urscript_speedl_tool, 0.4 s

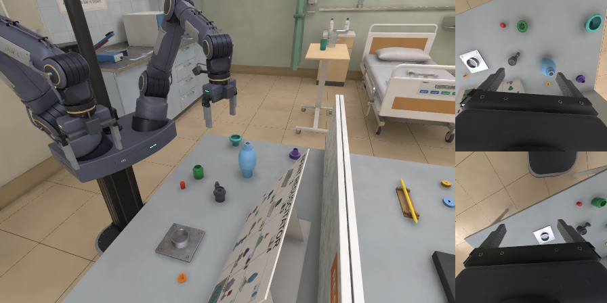R -362 361 579, 0 100 0, 64 0 77, 110. L -33 357 783, 0 100 0, 64 0 77, 110. Base. Camera 625, -2 53 85, 100 3 0

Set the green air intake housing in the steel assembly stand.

speedl(in_tool([0.000, -0.002, 0.000, 0.00, 0.00, 0.00]), a=5) # right
rq_move(0) # right
speedl(in_tool([0.000, -0.002, 0.000, 0.00, 0.00, 0.00]), a=5) # left
rq_move(0) # left
set_base([0.098, -0.201, 0.089])
